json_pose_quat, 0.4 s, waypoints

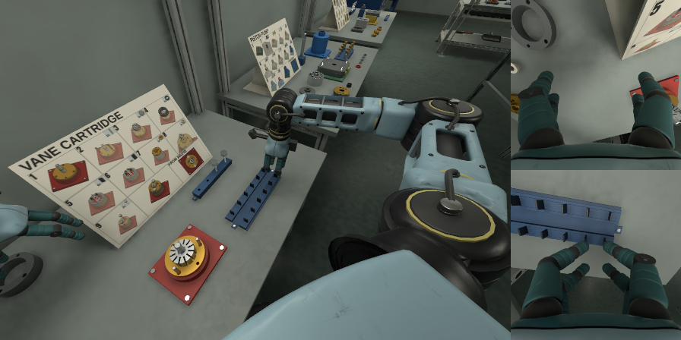R 428 -350 88, -1 0 -100, 55 -84 -1, 18, tips 19 -17 131, 19 18 131, -19 18 131, -19 -18 131. L 495 231 159, 1 -1 -100, 0 -100 1, 112, tips 19 66 131, 19 -66 131, -19 -66 131, -19 66 131. Base. Camera 116 -46 577, 53 -38 -76, -58 -81 0
{"right": {"position": [0.428, -0.350, 0.088], "rotation": [0.003, -0.958, -0.287, 0.002], "gripper": 0.018, "thumb": [0.019, -0.017, 0.131], "index": [0.019, 0.018, 0.131], "middle": [-0.019, 0.018, 0.131], "ring": [-0.019, -0.018, 0.131]}, "left": {"position": [0.495, 0.231, 0.159], "rotation": [0.004, 1.000, -0.001, 0.003], "gripper": 0.112, "thumb": [0.019, 0.066, 0.131], "index": [0.019, -0.066, 0.131], "middle": [-0.019, -0.066, 0.131], "ring": [-0.019, 0.066, 0.131]}, "base": [0.000, 0.000, 0.000]}

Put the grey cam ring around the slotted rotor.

{"right": {"position": [0.429, -0.353, 0.064], "rotation": [0.000, -0.975, -0.223, 0.000], "gripper": 0.000, "thumb": [0.019, -0.004, 0.125], "index": [0.019, -0.003, 0.122], "middle": [-0.019, -0.003, 0.122], "ring": [-0.019, 0.003, 0.122]}, "left": {"position": [0.542, 0.332, 0.109], "rotation": [0.000, 1.000, 0.000, 0.000]}, "base": [0.000, 0.000, -0.001]}
